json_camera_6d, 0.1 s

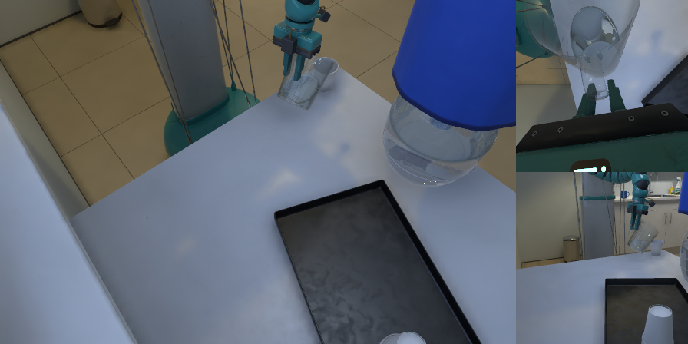R 89 -258 994, -5 66 74, 80 48 -37, 22. Camera 1584, -5 -55 -83
{"arm": {"position": [0.089, -0.258, 0.994], "rotation": [0.601, -0.574, 0.556, 0.798, 0.477, -0.368], "gripper": 0.022}}

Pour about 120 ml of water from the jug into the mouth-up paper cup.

{"arm": {"position": [0.097, -0.267, 0.998], "rotation": [0.595, -0.534, 0.601, 0.798, 0.480, -0.365], "gripper": 0.000}}
